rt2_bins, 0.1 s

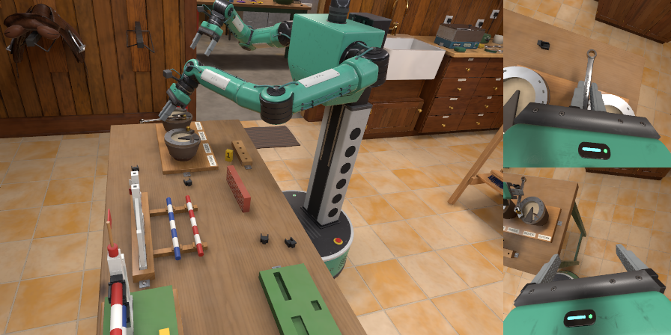R 456 -414 266, 56 12 -82, 20 -98 0, 110. L 726 -81 121, 62 -2 -78, -4 -100 0, 13. Base. Camera 1030 1105 698, -43 -72 -55, -88 46 9

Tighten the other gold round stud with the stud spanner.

0 128 128 128 128 128 128 0 126 128 127 128 128 128 255 128 128 128
